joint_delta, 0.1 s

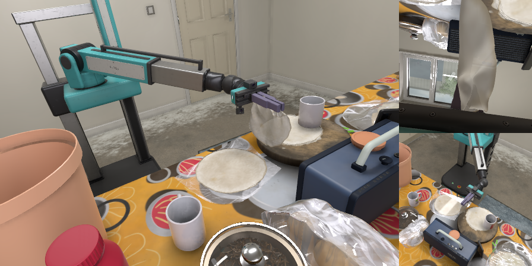R joints -41 80 209 -100 -46 -75, 856 456 938, 100 -6 0, 6 100 0, 4. Torso joints 552. Camera 1330 -21 1246, -79 35 -50, 47 87 -12

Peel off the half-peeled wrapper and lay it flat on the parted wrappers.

R512476502470511537496
